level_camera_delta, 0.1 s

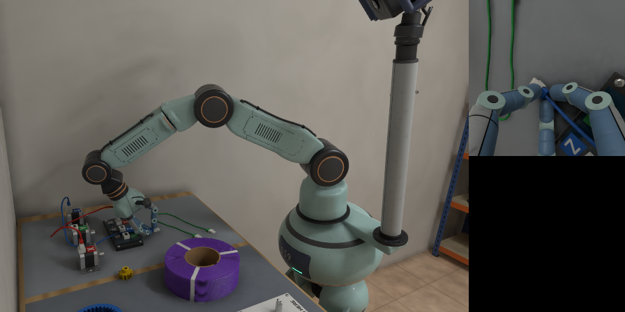R -227 536 961, 47 84 27, -73 54 -41, 12, tips 0 -16 147, 12 6 146, -11 6 146. Base. Camera 552, 2 29 96, 100 -6 0

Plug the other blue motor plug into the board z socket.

R500503500500500500498t500506500i499500503m501499503
